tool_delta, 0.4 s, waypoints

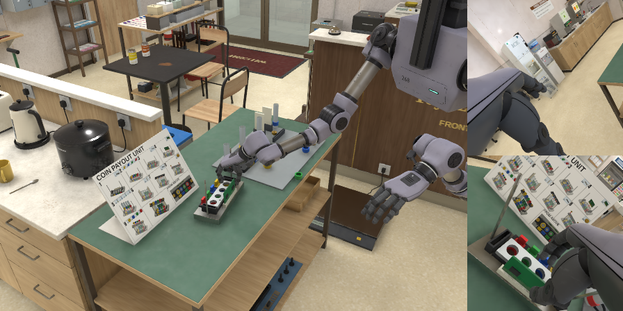R -41 989 1372, -4 100 3, -96 -5 27, 46, tips 15 17 124, 23 77 125, 5 77 125, -11 40 66, -27 38 59. L 386 749 877, -32 94 -11, 84 33 42, 96, tips 15 12 123, 26 -105 124, 5 -106 125, -16 -106 122, -40 -102 103. Base. Camera 1116, -1 53 84, 100 3 0

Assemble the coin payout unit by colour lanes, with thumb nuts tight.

R479508407501500505500t500500500i500500500m500500500r500500500l500501499 L500500500 B500500500
